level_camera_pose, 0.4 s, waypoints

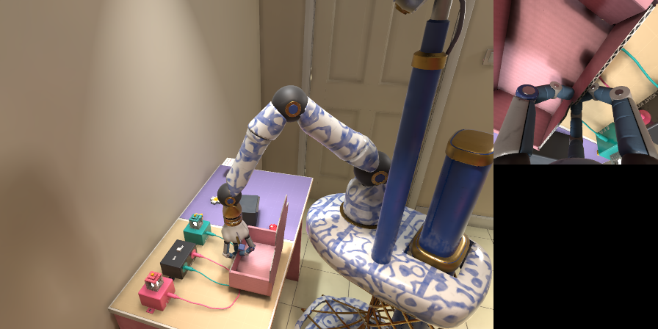R -62 825 784, 6 100 -2, -97 6 25, 2, tips 0 -11 132, 5 5 132, -7 5 131. Base. Camera 892, -2 51 86, 100 4 0
R484706446506600498403506525002t500500500i500500500m500500500 B500500500

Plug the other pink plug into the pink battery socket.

R477708449506600498405506530001t500507495i493495494m507495494
